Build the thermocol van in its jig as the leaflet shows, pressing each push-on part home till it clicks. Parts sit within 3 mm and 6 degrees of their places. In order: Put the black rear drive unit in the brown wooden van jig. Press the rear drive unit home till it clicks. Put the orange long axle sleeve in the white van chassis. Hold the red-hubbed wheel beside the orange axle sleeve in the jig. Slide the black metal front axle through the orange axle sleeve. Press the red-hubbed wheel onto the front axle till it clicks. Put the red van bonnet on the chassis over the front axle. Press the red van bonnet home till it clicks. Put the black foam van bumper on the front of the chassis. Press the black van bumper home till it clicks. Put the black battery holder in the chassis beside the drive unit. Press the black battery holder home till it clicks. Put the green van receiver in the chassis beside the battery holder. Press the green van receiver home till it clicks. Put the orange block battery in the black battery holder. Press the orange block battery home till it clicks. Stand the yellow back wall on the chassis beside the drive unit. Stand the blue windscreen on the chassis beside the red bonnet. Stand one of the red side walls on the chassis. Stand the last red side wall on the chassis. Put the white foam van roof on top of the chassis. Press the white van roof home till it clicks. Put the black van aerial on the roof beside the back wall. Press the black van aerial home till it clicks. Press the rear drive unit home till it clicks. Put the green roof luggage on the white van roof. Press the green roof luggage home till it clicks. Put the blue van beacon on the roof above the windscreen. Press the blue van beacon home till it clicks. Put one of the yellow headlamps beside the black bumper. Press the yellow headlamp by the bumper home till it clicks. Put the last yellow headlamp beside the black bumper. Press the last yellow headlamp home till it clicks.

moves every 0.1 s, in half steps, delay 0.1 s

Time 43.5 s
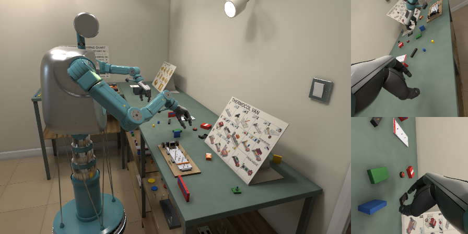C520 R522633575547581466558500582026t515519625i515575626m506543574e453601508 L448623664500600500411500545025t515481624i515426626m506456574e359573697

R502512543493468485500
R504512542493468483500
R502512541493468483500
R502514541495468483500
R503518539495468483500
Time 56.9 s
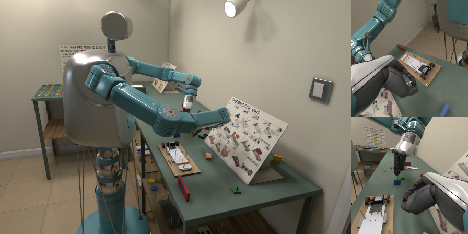C520 R528623523445582518519492598012t515528624i515566626m507544567e495579450 L510615545476597508503493600014t514473624i515434625m507455563e488570626

L428514447503514534500m500501503
L430520449503514534500
L431528451504514532500
L447530462504512524500
L466526475505508516500
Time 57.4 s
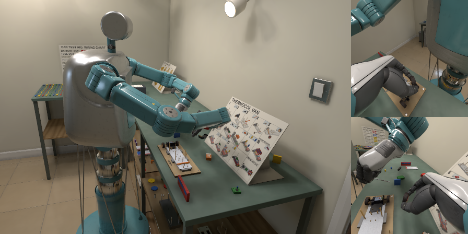C520 R528623523445582518519492598012t515528624i515566626m507544567e495579450 L491621533451586516518492598013t514473624i515434625m507456566e490576612

L485514489501504508500
hold
L500500500
hold
hold
B498495504
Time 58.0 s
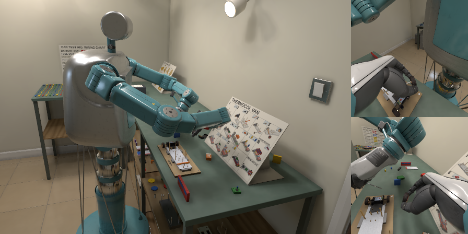C520 R528623523445582518519492598012t515528624i515566626m507544567e495579450 L489623531448584518520492598013t514473624i515434625m507456566e490578610

B496486511
B495476519
B493467527
B491458534
B490451539
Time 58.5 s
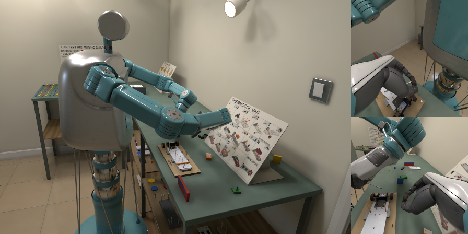C520 R527623518444582513511492599012t515528624i515566626m507544567e500579442 L487623523447584513511492599013t514473624i515434625m507456566e482578601

B489445544
B488440548
B487437550
B487436551
B488436551
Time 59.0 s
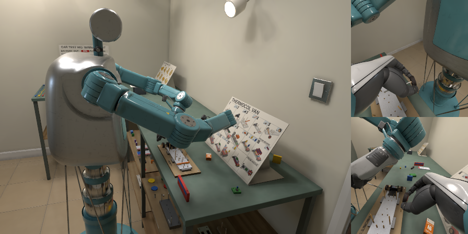C520 R525623505443582502492492599012t515528624i515566626m507544567e512579426 L484623502446584503493492599013t514473624i515434625m507456566e465578579

B488437550
B488440548
B489444545
B490450540
B491458534
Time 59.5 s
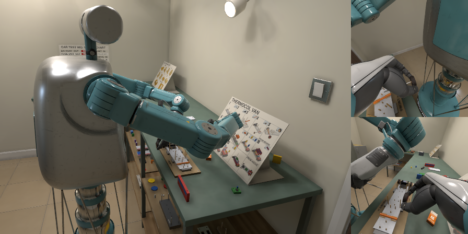C520 R526623491443582491473491596012t515528624i515566626m507544567e527579412 L487623481446584493474492596013t514473624i515434625m507456566e453578554

B493466527
B495475520
B496485513
hold
hold
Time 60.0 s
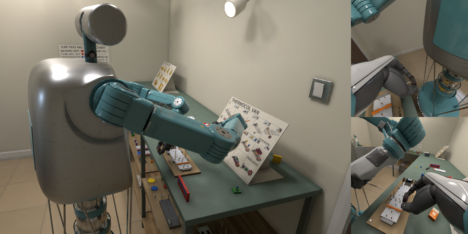C520 R526623488444582488468491594012t515528624i515566626m507544567e533579408 L488623475446584490469492595013t514473624i515434625m507456566e450578545

hold
hold
hold
hold
hold
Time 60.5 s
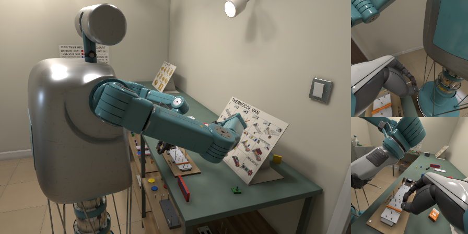C520 R526623488444582488468492594012t515528624i515566626m507544567e533579408 L488623476446584490469492595013t514473624i515434625m507456566e450578545

R499522504 L500524500t501495499i500504499m500500501
R500548507 L500548500
R498572506500498500500 L499572502500498500500
R501582503500498500500 L499584502
R500572500t501508499i500492498m500501499 L500572500
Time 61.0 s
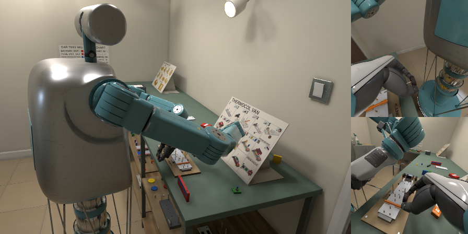C520 R526636489443582488467491594012t515528624i515566626m507544567e529585414 L488637476446584489468492594013t515473624i515434625m507456567e448585542

R500548500500500500500i501490497m500501498 L500548500t501494499i501506499
R500522500t501510498 L500524500t501493499i501507499m500500499
Rt501507499i501493498 L500508500t501496499i501505499
Ri501495499
Rm500500501 Lm500500501
Lt499496500i502503500
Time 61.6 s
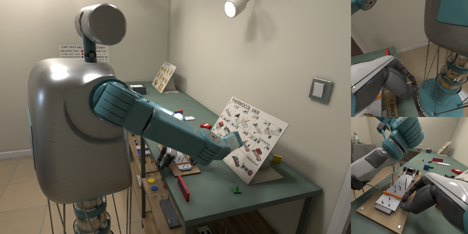C520 R526643489443582488467491594012t515528625i515566626m507545565e527587416 L488643476446584489468492594013t515473624i515434625m507456566e448588540

Rt501506499 Lt497498501
Lt496498500
Lt497498500
Lt499497500i500502500
Lt502498501
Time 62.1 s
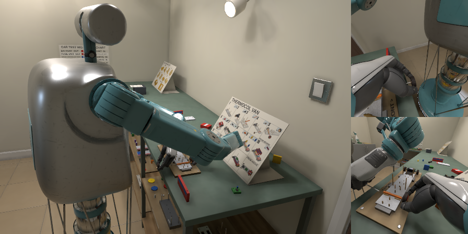C520 R526643489443582488467491594013t515528625i515566626m507545566e527587416 L488643476447584489468492594014t511474625i517434626m507456567e448588540

Lt504498501
hold
hold
hold
R502504501 L502502501500492500500
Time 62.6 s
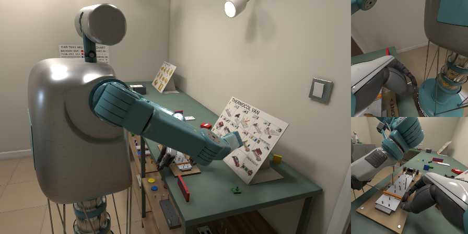C520 R526643489443582488467491594013t515528625i515566626m507545566e527587416 L488643476447584489468492594014t514474626i517434626m507456567e448588540

R502506501 L503504502499486502500
R501506503500498500500 L505504503499484502500
R502506501 L506504502500486500500e493496510
R502502501
hold
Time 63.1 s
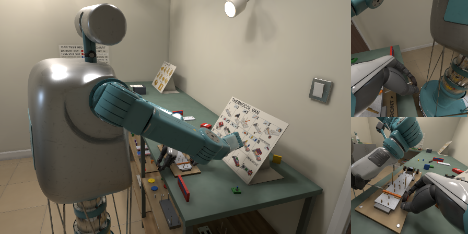C520 R526644490443581487467491594013t515528625i515566626m507545566e526587419 L489644476448584483458492590014t515474626i517434626m507456567e446588542

hold
hold
hold
Rt500507498m500499501 L501500498499510502500
L501500498499520502500
L501498498501516503500
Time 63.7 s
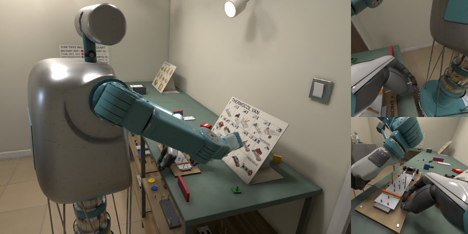C520 R526644490444582487467492594012t515528625i515566626m507544566e526587419 L489644476446583486464492593014t515474626i517434626m507456567e448588540

hold
L500500500500502500500
hold
hold
L503500499501500498500
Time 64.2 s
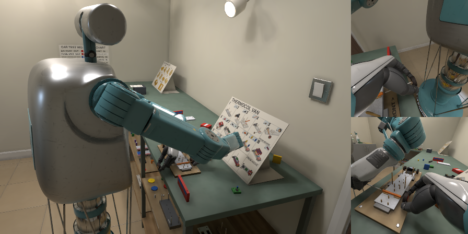C520 R526644490444582487467491594012t515528625i515566626m507544567e526587419 L489644476445583488467492594014t515474626i517434626m507456567e449587539

L502502501502500497500
L503502502
L508500503
L511498502
L508500503
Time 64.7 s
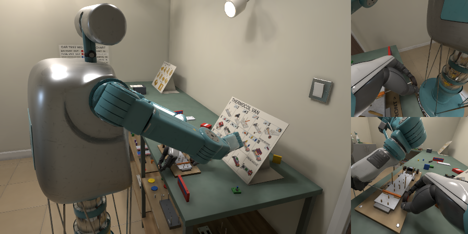C520 R526644490443582487467491594012t515528625i515566626m507544567e526587419 L490644477446584489467491594014t515474626i517434626m507456567e450587538

L506500502
hold
L500500500
hold
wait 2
R498502499 L506498502
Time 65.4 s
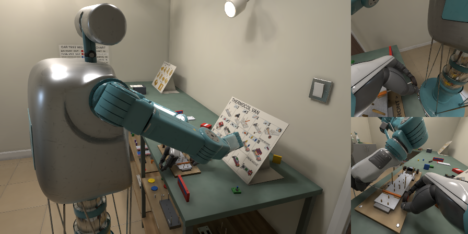C520 R526644490443582487467491594012t515528625i515566626m507544567e526587419 L491644477446584489467491594014t515474626i517434626m507456567e450587538

R496502499500502500500 L514498504
R494502498500504500500 L520496506
R493502496 L522496507
R494502498499502502500 L523498508
R496502499499502502500 L523498508
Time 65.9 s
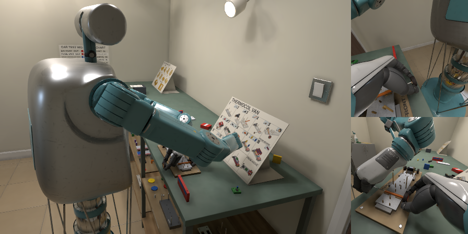C520 R525644489443581488469492595012t515528625i515566626m507544567e527588416 L496643478446584489467491594014t515474626i517434626m507456567e453586534

L522498510
L522500507501500498500
L517500507
L512500503
L506502502
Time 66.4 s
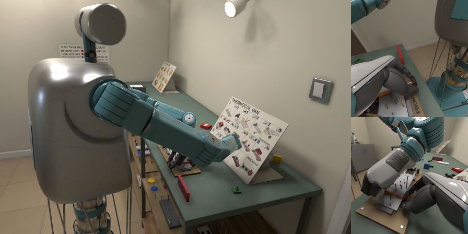C520 R525644489443581488469492595012t515528624i515566626m507544567e527588416 L501643480447584489467491594014t515474626i517434626m507456567e456585531

L502504501
L500504500
hold
hold
hold
Lt501506500i500497500
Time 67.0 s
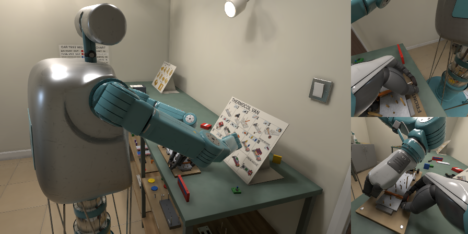C520 R525644489443581488469492595012t515528624i515566626m507544567e527588416 L501644480447584489467491594014t515474626i517434626m507456567e457585530

Lt502506500i499497500
Lt503507500
Lt500504500i501497500
Lt499502499i502497500
Lt498501499
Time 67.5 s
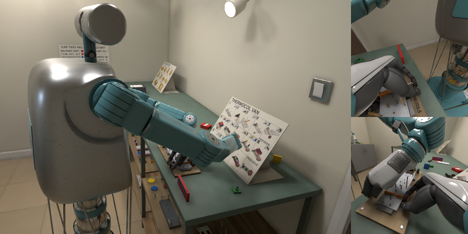C520 R525644489443581488469492595012t515528624i515566626m507544567e527588416 L501644480447584489467491594024t516481626i517430626m507456567e457585530

Li502497500
Lt499499499i502497500
Lt498501499i502498500
Lt498501498
Lt498501498i501501499
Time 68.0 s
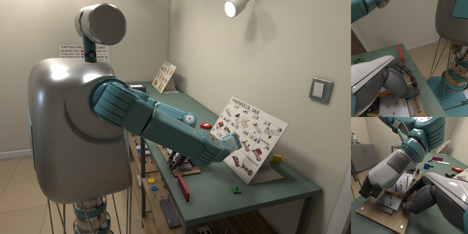C520 R525644489443581488469492595012t515528624i515566626m507544567e527588416 L501644480447584489467491594025t514481625i520426626m507456567e457585530

Lt499500498
R500500500 Lt499498499
L498500503t500498501
L490500501497500501500t501499501
L482498498t502499502
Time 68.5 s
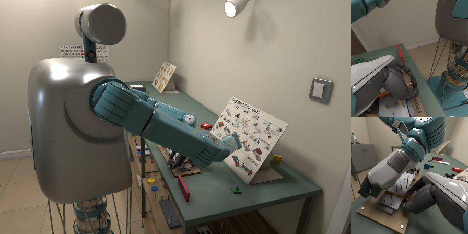C520 R525644489443581488469492595012t515528624i515566626m507544567e527588415 L500644480447584489467491594022t514479624i521428625m507456567e456585531

L477496494t501500501
L478496493
L486500496
hold
hold
